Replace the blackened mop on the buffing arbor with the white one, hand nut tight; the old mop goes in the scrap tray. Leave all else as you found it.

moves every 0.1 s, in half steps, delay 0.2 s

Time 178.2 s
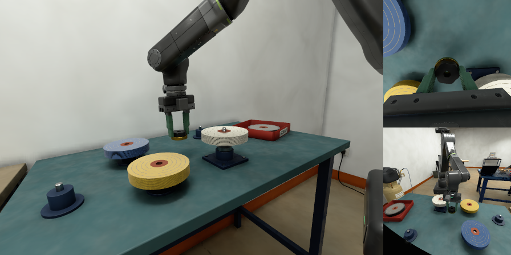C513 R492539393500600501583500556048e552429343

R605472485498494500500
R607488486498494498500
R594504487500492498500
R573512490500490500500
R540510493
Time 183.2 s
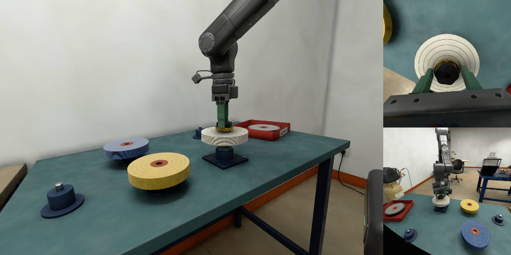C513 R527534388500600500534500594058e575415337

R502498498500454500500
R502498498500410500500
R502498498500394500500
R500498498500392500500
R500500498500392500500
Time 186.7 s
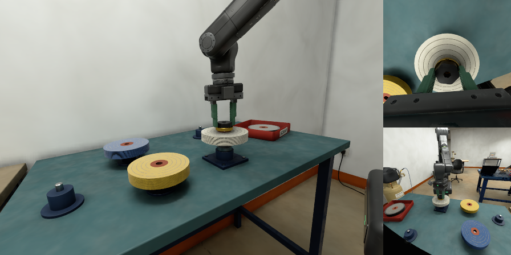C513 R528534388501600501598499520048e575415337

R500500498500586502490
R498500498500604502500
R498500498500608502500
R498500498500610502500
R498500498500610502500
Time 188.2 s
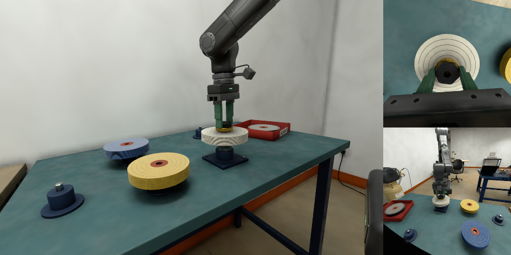C513 R528534388500600499417499444048e575415337

R497500504502608498500
R497500504502610498500
R499500504502610498500
R499500504500608498500
R499500504500608498500
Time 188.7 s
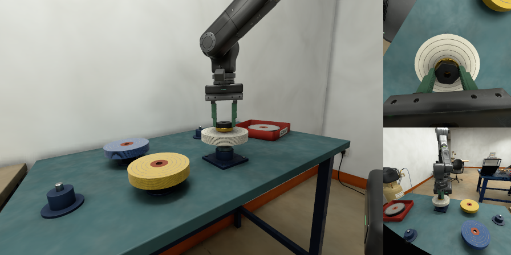C513 R527535388499600499409499540048e575415337

R500500502500610498500
R502500502500610498500
R502500502500608498500
R502500502500608498500
R502500502498602498514
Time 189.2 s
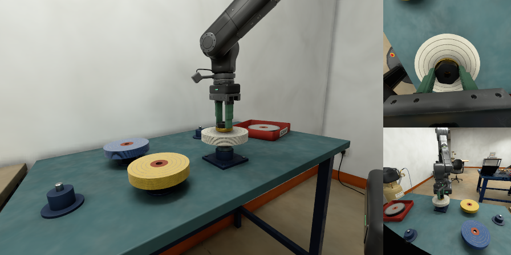C513 R527535388499600500485499599048e575415337

R502500500498564500510
R502500500500524500500
hold
hold
hold
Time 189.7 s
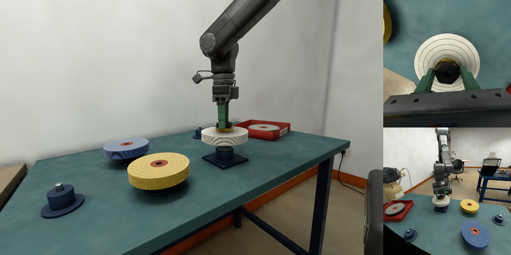C513 R527535388500600501533499594058e575415337

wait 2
R500498498500456500500
R500498498500412500500
R502498498500394500500
R502498498500392500500
R502498498500392500500
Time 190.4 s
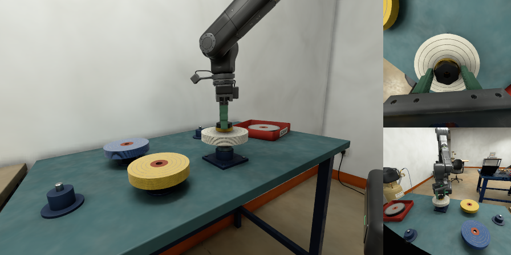C513 R527535388499600500492500600058e575415337

R502500500500392500500
R502500500500392500500
R502498498500392500500
R500498498500392500500
R500498498500392500500
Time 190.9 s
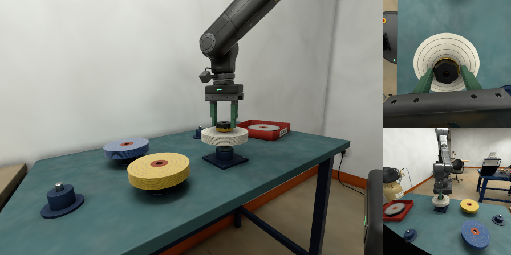C513 R527535388499600500411500546058e575415337

R502500498500392500500
R502500498500392500500
R502498500500394500500
R502498500500394500500
R502500498500392500500
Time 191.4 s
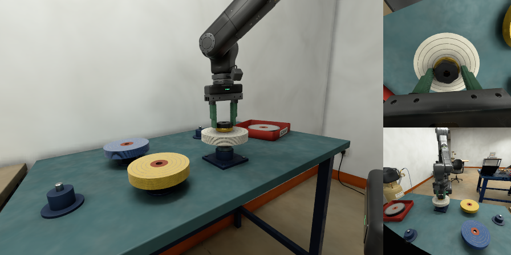C513 R527535388500600499409500459058e575415337

R502500498500392500500
R502498498500392500500
R502498500500392500500
R500498500502392500500
R500500498500392500500
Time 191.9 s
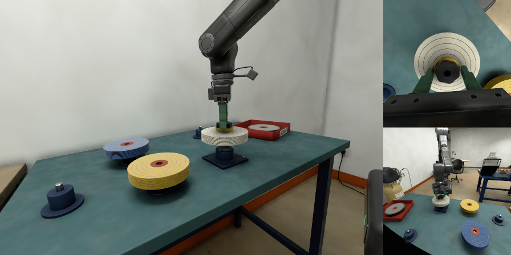C513 R527535388501600499496499400058e575415338

R502498498500392500500
R502498500500394500500
R502498498500394500500
R500500498500392500500
R502500500500392502500
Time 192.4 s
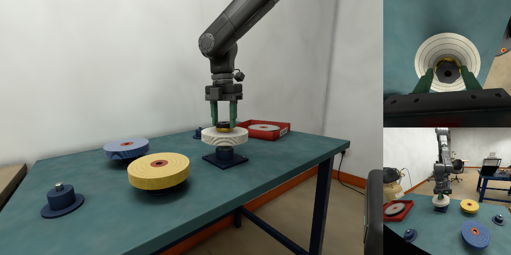C513 R527535388501600500582499443058e575415337

R502498500500400502500
R502498498500438500500
R500498498500476500500
R502500498500496500500
R502498498500502500460
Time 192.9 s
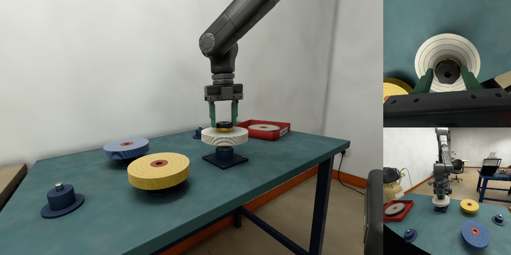C513 R527535388500600500599500516058e575415337

R502498498500502500460
R500498500500500500460
hold
R498500500502500502460
R500500500502500502490
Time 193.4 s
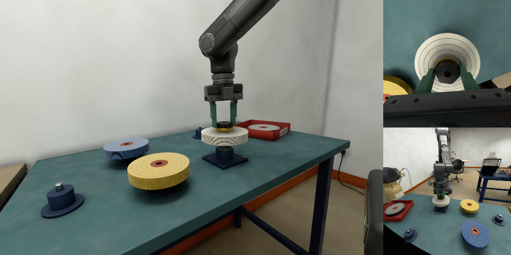C513 R528535388501600500598499518048e575415337

R500500500500508500490
R500500500500544500490
R500500500500584502500
R498500500500604500500
R498500500502608500500
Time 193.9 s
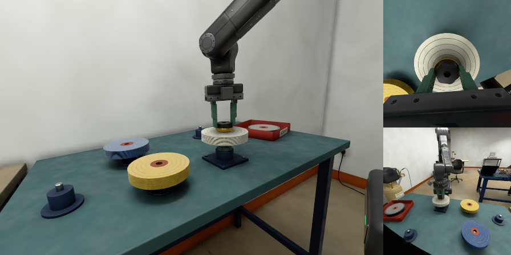C513 R528535388501600500600499496048e575415337

R498500500502610500500
R498500500502610500500
R498500500502608500500
R498500500502608500500
R498500500502608500500
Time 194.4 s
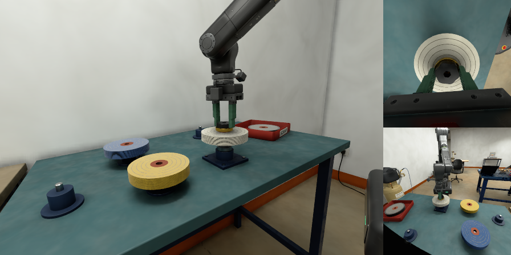C513 R528535388501600500550499413048e575415337

R498500500500608500500
R498500502500608500500
R498500502500608500500
R498500502500608498500
R498500502500608498500
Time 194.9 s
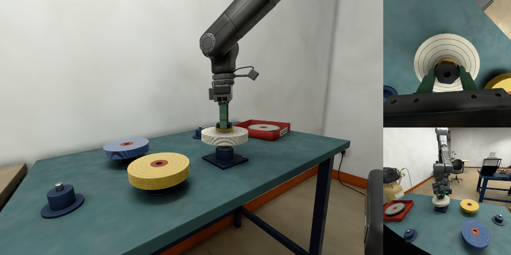C513 R528535388500600499454499411048e575415337

R498500502500610500500
R498500502502610500500
R498500502500608500500
R498500502500608498500
R500500502500608498500
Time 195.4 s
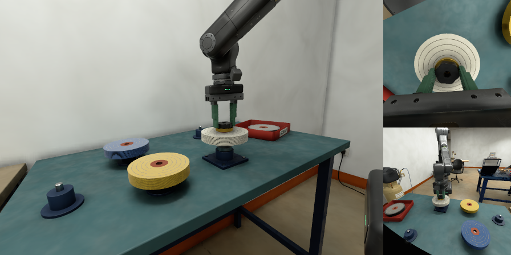C513 R528535388500600499400499492048e575415337

R500500502500608498500
R500500502500608498500
R500500502500608498500
R500500502500608500500
R500500502500608500500
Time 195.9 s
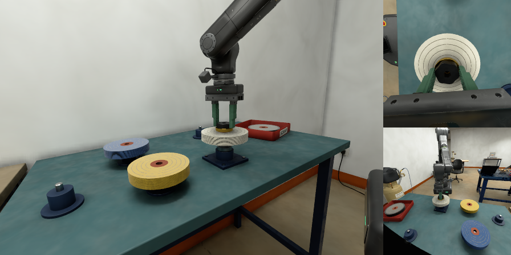C513 R527535388499600500440500580048e575415337

R500500502500608500500
R500500502500602500515
R500500500500564500510
R500498500500524500500
hold
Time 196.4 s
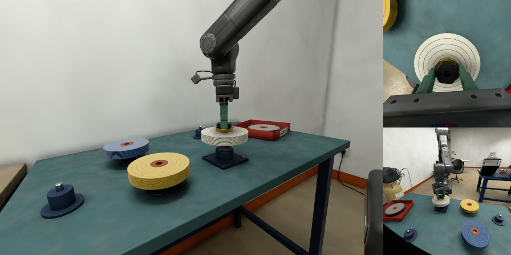C513 R527535388499600501529500596048e575415337

hold
hold
hold
hold
hold
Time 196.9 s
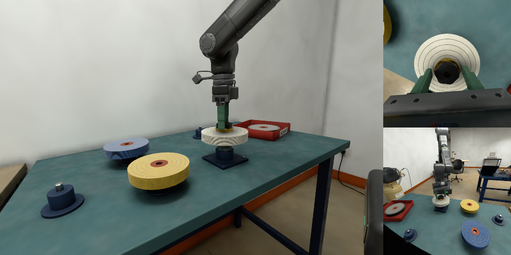C513 R527535388499600501534500594058e575415337

hold
R502500498500454500500
R502500498500410500500
R502500500500394500500
R502498500500392500500
R502498498500392500500
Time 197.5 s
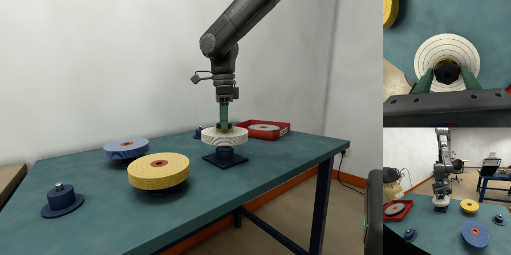C513 R527535388499600500492500600058e575415337

R500498498500392500500
R500498498500392500500
R502500498500392500500
R502500498500392500500
R502498498500392500500
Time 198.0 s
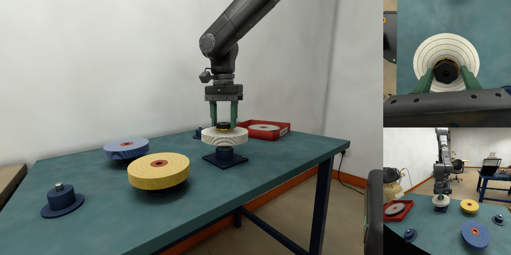C513 R527535388499600500411500546058e575415337

R502498500500394500500
R502498500500394500500
R502500498500392500500
R500500498500392500500
R500498498500392500500
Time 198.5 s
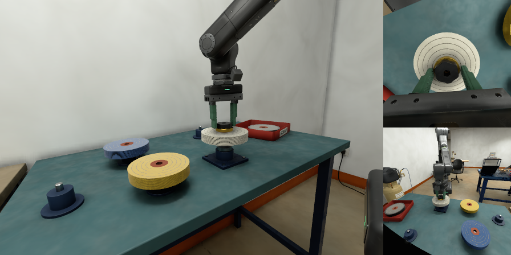C513 R527535388500600499413500450058e575415338

R502498500500392500500
R502498498500392500500
R502500498500392500500
R502498498502392500500
R502498500502392500500
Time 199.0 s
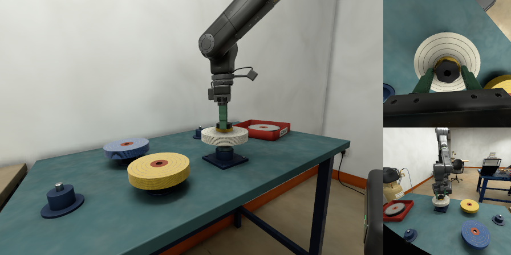C513 R527535388501600499496499400058e574415338

R502498500500392500500
R502500500500392500500
R500500498500394500500
R500498498500392500500
R502498498500392500500
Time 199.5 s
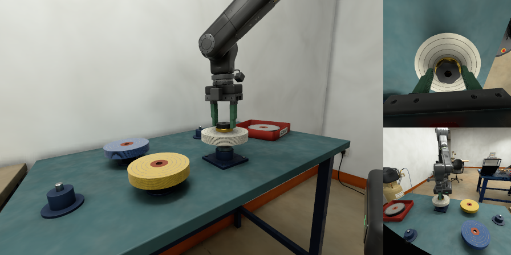C513 R527535388500600500583500444058e574415337

R502498500500400500500
R502498500500438500500
R502498498500478500500
R502500498
R500500498500500500460
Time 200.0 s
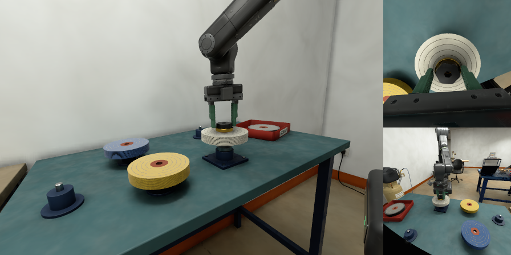C513 R527535388500600500598499518058e575415337

R500498500500500500460
R502498498500500500460
hold
R500500498500500502490
R500498498500500502490
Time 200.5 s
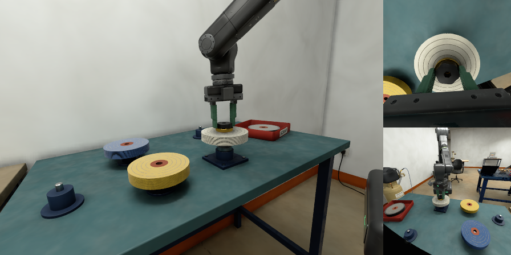C513 R528535388501600500598499519048e574415337

R500500498500508502490
R500500498500546502500
R500500498500586502500
R498500498502604502500
R498500498502608502500
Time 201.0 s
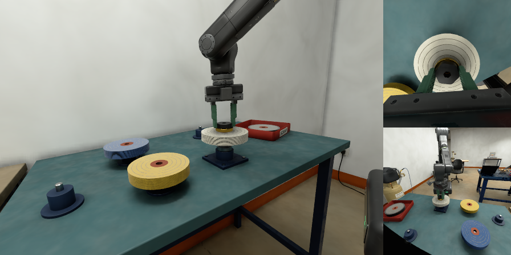C513 R528535388501600500599499487048e574415338

R498500498502608502500
R498500498502610502500
R496500499502610500500
R496500499502610500500
R496500499502608500500
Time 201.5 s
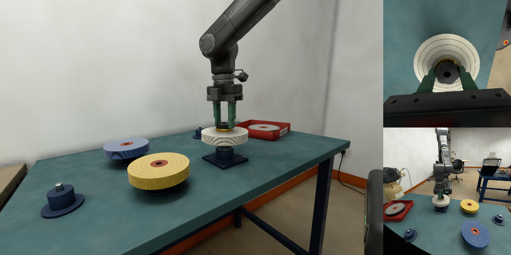C513 R528535388501600499542499409048e574415338

R496500499502608500500
R496500501502610500500
R496500501502610500500
R496500501502610500500
R496500501502608500500
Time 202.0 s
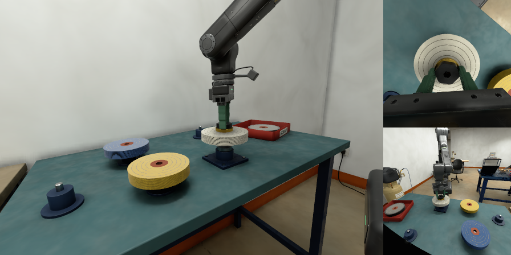C513 R528535388500600499446499416048e575415338

R497500504502608500500
R497500504502610498500
R497500504502610498500
R497500504502608498500
R499500504500608498500
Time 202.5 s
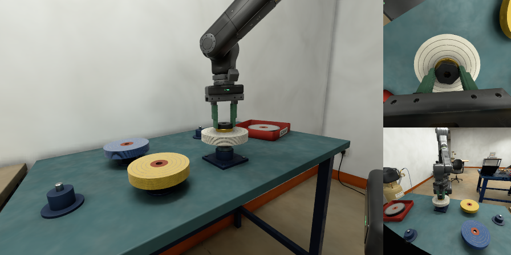C513 R528535388499600499400499501048e575415338

R499498504500610498500
R499498504500610498500
R500498502500608498500
R502498502500608498500
R502498502498610498500
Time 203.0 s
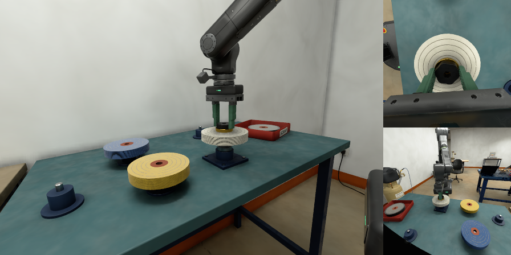C513 R527535388499600500448499585048e575415337

R502498502498610498500
R502498502498602498515
R502498500498564500510
R502498500498524500500
hold
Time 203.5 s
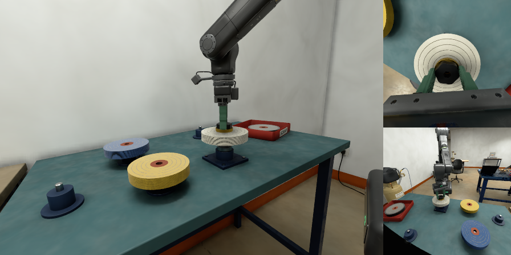C513 R527535388499600501531499595048e575415337

hold
R502500498500500500500
hold
hold
hold
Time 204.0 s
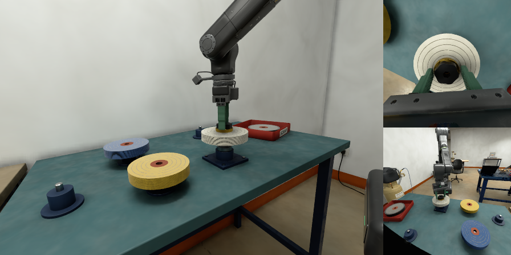C513 R527535388500600500534500594058e575415337

R500498498500456500500
R500498498500410500500
R500498500500394500500
R502498500500392500500
R502500498500392500500
R502500498500392500500
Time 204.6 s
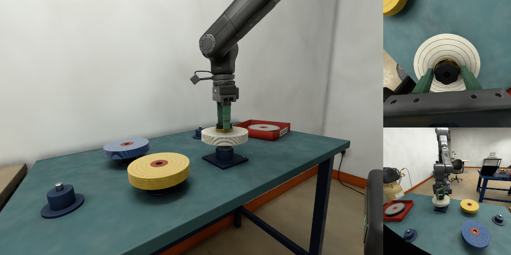C513 R527535388500600500472500596058e575415337

R502498498500392500500
R502498498500392500500
R502498498500392500500
R502500498500392500500
R502500500500394500500
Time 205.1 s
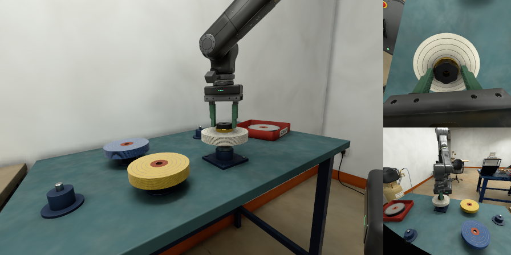C513 R527535388500600500404500527058e575415337

R502498500500394500500
R500498498500392500500
R500498498500392500500
R502500498500392500500
R502500500500392500500
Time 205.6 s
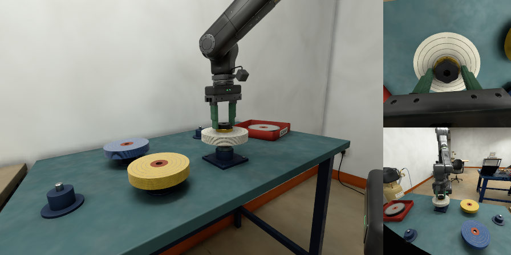C513 R527535388500600500425500434058e574415338

R502498498500392500500
R502498498500392500500
R502498498500392500500
R502500500500392500500
R500498500502392500500
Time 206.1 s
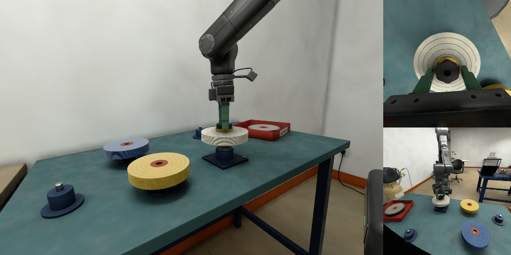C513 R527535388500600499516499401058e574415338

R500498498502394500500
R502498498500394500500
R502500500500392500500
R502500500500392500500
R502498498500400500500
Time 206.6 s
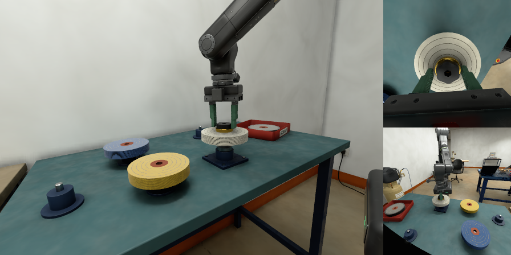C513 R527535388501600500592500461058e574415338

R502498498500438500500
R502498498500478500500
R500498498500496500500
R500498500500500500460
R502500500500500500460
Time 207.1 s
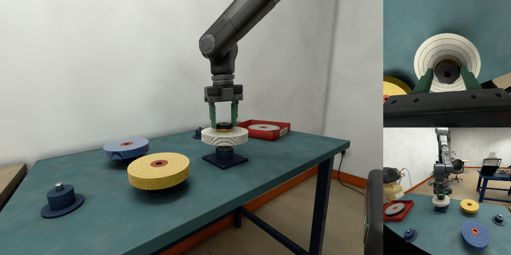C513 R527535388501600500598499518058e574415337

R502500498500500502460
hold
R502498498500500500460
R500498498500500500490
R500498498500508500490
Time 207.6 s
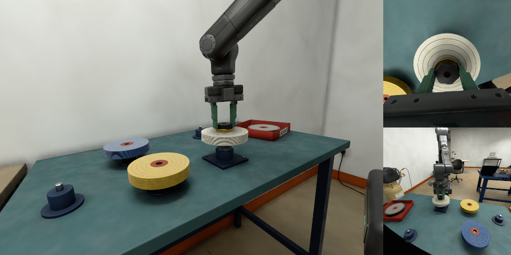C513 R528536388500600500598500519048e575415338

R500498498500544500490
R500498498500584500500
R500498498500604500500
R498498498500608500500
R498498498500608500500
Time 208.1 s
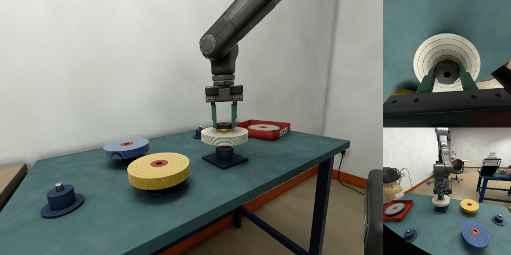C513 R528536388500600500595500468048e575415338

R498498500500608500500
R498498500500608500500
R498498500500608500500
R496498499500606500500
R496498499500606500500
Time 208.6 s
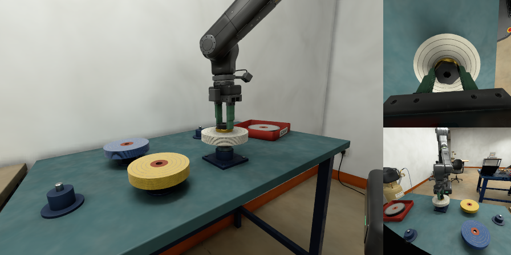C513 R528536388500600500524500403048e575415338

R496498499500608500500
R496498501500608500500
R496498501500608500500
R498498502500608500500
R498498502500608500500
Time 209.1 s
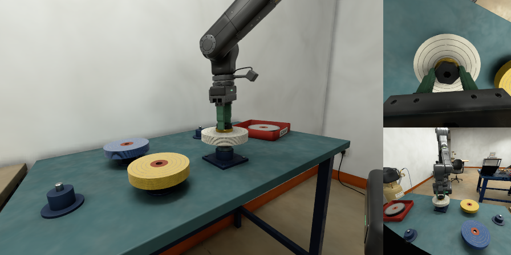C513 R528536388500600499432500426048e574415338

R498498502500608500500
R498498502500608500500
R497498504500600500500
R497498504500564500500
hold
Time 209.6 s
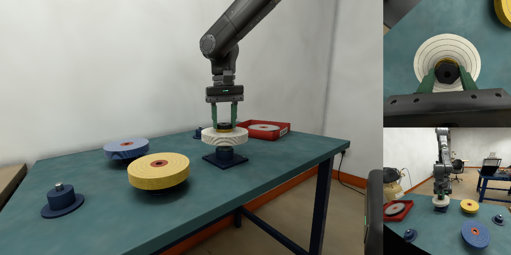C513 R528536388500600499401500515048e574415338

hold
hold
R499498504500520500500
R499498504500540500500
R499498504500548500500
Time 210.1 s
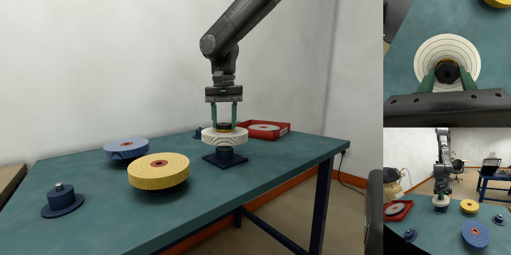C513 R527536388500600499404500526048e574415338

R500498502500550500500
R500498502500550500500
R500498502500550500500
R500498502500554500500
R500498498500486500500
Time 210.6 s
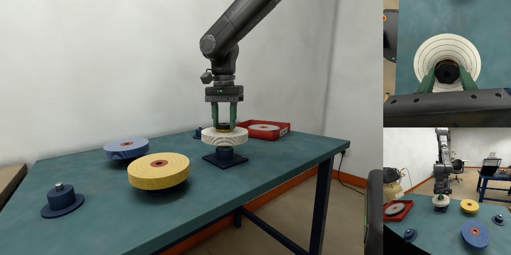C513 R527536388500600499425500566048e574415338

R500500498502464502490
R502500500500486500490
R502500500500500500490
hold
R502500500500510500500
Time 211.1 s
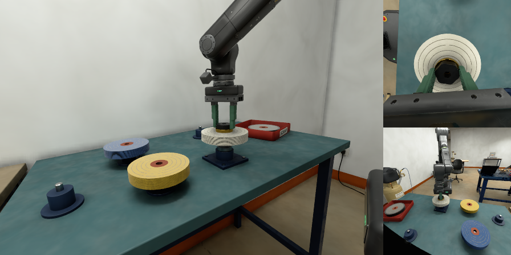C513 R527536388500600499421500561048e574415338

R502500500500532500500
R502500500500542500500
R500500500500530500500
R502500500500514500490
R502500500500508500490
R502500498500506500490
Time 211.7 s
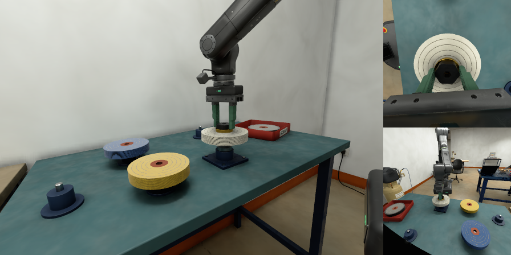C513 R527536388499600499432500574049e575415338

hold
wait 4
R502500498500506500527
hold
hold
R500498500
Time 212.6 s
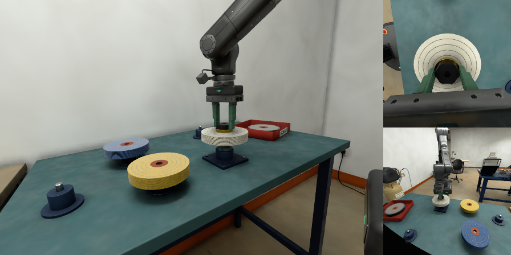C513 R527536388499600499434500575060e575415338

R500498500
hold
R502484498
R502454498
R502426498
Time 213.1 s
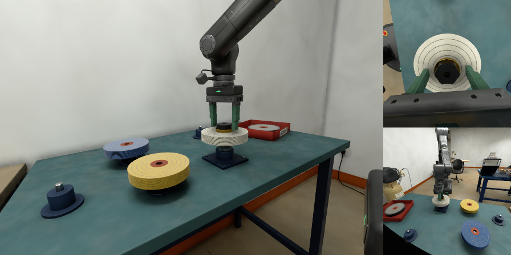C513 R527535388499600499435500576076e575415337

R502406498
R500404500
R502412500
R502436498
R502468498
